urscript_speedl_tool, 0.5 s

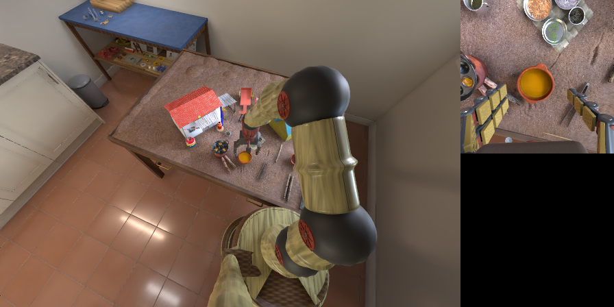R 94 832 447, 1 100 0, 100 -1 -5, 104. Base. Head 4 62. Camera 933, 0 88 47, 100 0 0

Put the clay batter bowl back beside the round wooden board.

speedl(in_tool([-0.001, -0.003, 0.027, 0.00, 0.00, 0.01]), a=5)
rq_move(54)
set_base([0.000, 0.000, 0.000])
set_head([0.00, 0.00])
